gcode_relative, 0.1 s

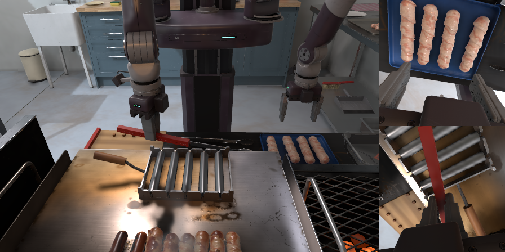R 466 -134 230, -1 -1 -100, 96 -29 -1, 13. L 228 310 136, 0 0 -100, 1 -100 0, 94. Base. Camera 1025 13 625, -83 -7 -55, -7 100 -3

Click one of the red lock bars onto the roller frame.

T1 G91 G1 X12.7 Y16.7 Z-9.3 A0.3 B0.0 C3.5 S0.0
